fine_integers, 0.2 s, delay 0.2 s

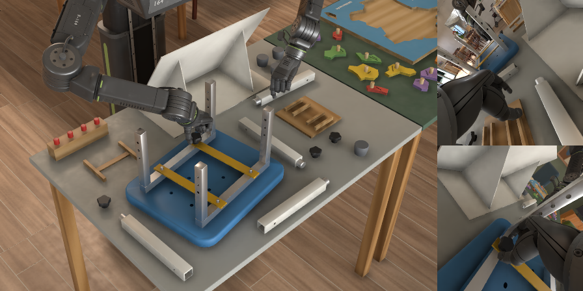R 410 -179 80, 0 0 -100, -26 96 0, 20, tips 15 17 105, 12 63 105, 5 38 59, -9 35 52, -18 34 47. L 414 158 70, 1 0 -100, -15 99 0, 23, tips 13 -15 105, 12 -64 105, 5 -36 62, -8 -34 55, -18 -33 50. Base. Camera 1412 -1036 1203, -55 52 -66, 68 73 1
41032,-17908,8010,-4166,31116,39,2028,1479,1742,10470,1164,6291,10544,515,3768,5901,-863,3481,5166,-1843,3411,4678,41367,15775,7012,-2426,31262,-32,2286,1266,-1464,10468,1250,-6378,10546,530,-3642,6188,-823,-3364,5545,-1827,-3324,4973,0,0,0

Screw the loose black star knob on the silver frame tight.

41023,-17911,8012,-4156,31116,25,1662,-477,2080,10473,2979,5880,10549,509,3769,5867,-870,3480,5127,-1815,3416,4665,41370,15792,7008,-2427,31263,-13,2305,1302,-1503,10445,1241,-6382,10547,530,-3681,6146,-825,-3357,5546,-1795,-3336,4905,-5,-3,3
